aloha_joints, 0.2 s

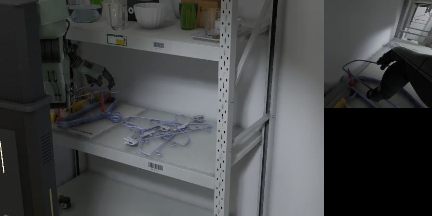R joints -33 41 75 -49 -102 107, 745 224 146, 48 2 -88, 14 -99 5, 84, tips 20 7 149, 30 116 151, 8 104 149, -14 52 68. Torso joints 535. Base. Camera -1274 -1101 901, 84 41 -35, 44 -90 -1
[-0.575, 0.718, 1.300, -0.859, -1.789, 1.865, 0.73, 0.020, 0.007, 0.149, 0.030, 0.116, 0.151, 0.008, 0.104, 0.149, -0.014, 0.052, 0.068, 0.535, 0.000, 0.000, 0.000]

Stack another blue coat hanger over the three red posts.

[-0.577, 0.691, 1.265, -0.859, -1.741, 1.917, 0.60, 0.020, 0.028, 0.148, 0.030, 0.106, 0.153, 0.008, 0.094, 0.149, -0.014, 0.052, 0.068, 0.535, 0.000, 0.000, 0.000]
